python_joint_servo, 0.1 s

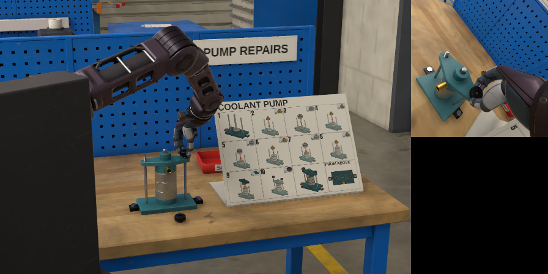R joints 33 118 -92 74 9 36 92, 188 -659 158, 1 0 -100, 98 -21 1, 22, tips 12 22 104, 20 56 105, 5 57 105, -8 36 47, -18 35 43. Torso joints 675. Base. Camera -1010 488 712, 67 -68 -30, -72 -70 0
arm.servo_j([0.577, 2.053, -1.606, 1.297, 0.161, 0.635, 1.606])
arm.gripper.move(0.022)
arm.move_thumb(0.012, 0.022, 0.104)
arm.move_index(0.020, 0.056, 0.105)
arm.move_middle(0.005, 0.057, 0.105)
arm.move_ring(-0.008, 0.036, 0.047)
arm.move_little(-0.018, 0.035, 0.043)
torso.move(0.675)
base.move(0.000, 0.000, 0.000)

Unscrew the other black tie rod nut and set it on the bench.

arm.servo_j([0.621, 1.972, -1.615, 1.099, 0.088, 0.912, 1.444])
arm.gripper.move(0.007)
arm.move_thumb(0.012, 0.026, 0.103)
arm.move_index(0.019, 0.054, 0.104)
arm.move_middle(0.005, 0.054, 0.104)
arm.move_ring(-0.008, 0.035, 0.047)
arm.move_little(-0.018, 0.034, 0.043)
